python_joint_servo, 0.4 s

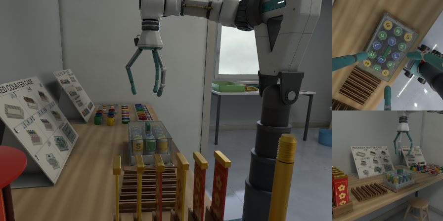R joints 104 39 -105 127 93 -78 -90, 465 -83 233, 1 0 -100, -100 7 -1, 89, tips 0 -51 200, 44 25 199, -44 25 199. Torso joints 405. Base. Camera 618 742 349, -25 -95 -21, -97 25 2
arm.servo_j([1.807, 0.679, -1.840, 2.211, 1.623, -1.369, -1.570])
arm.gripper.move(0.089)
arm.move_thumb(0.000, -0.051, 0.200)
arm.move_index(0.044, 0.025, 0.199)
arm.move_middle(-0.044, 0.025, 0.199)
torso.move(0.405)
base.move(0.000, 0.000, 0.000)

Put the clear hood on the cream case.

arm.servo_j([1.811, 0.678, -1.834, 2.206, 1.635, -1.376, -1.575])
arm.gripper.move(0.090)
arm.move_thumb(0.000, -0.051, 0.199)
